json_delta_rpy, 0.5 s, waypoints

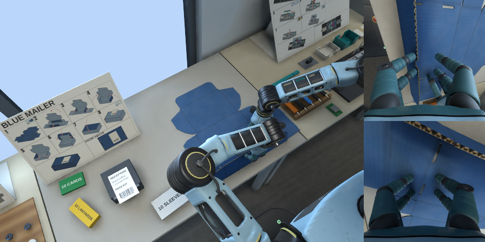R 460 -110 798, 0 0 -100, -33 94 0, 40, tips 18 -28 131, 19 28 131, -19 29 131, -19 -28 131. L 398 3 856, 27 0 -96, 96 0 27, 36, tips 19 28 131, 19 -24 130, -19 -24 130, -19 28 131. Base. Camera 133 382 1752, 48 -22 -85, -51 -86 -6

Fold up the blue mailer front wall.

{"right": {"position": {"x": -0.5, "y": -0.3, "z": -11.9}, "rotation": {"roll": 0.1, "pitch": 0.0, "yaw": 0.6}, "grip": 0.42, "thumb": {"thumb_x": -0.8, "thumb_y": -0.7, "thumb_z": 0.8}, "index": {"index_x": 0.0, "index_y": 7.2, "index_z": 1.5}, "middle": {"middle_x": 0.0, "middle_y": 4.0, "middle_z": 0.0}, "ring": {"ring_x": 0.0, "ring_y": -0.4, "ring_z": 0.1}}, "left": {"position": {"x": -51.7, "y": 0.3, "z": -21.4}, "rotation": {"roll": 0.2, "pitch": -0.5, "yaw": 0.0}, "grip": 0.35, "thumb": {"thumb_x": 0.0, "thumb_y": -0.3, "thumb_z": 0.3}, "index": {"index_x": 0.0, "index_y": -2.6, "index_z": 1.0}, "middle": {"middle_x": 0.0, "middle_y": -3.6, "middle_z": 1.0}, "ring": {"ring_x": 0.0, "ring_y": 0.1, "ring_z": 0.0}}, "base": {"forward": 0.2, "left": 0.1, "turn_left": 0.0}}
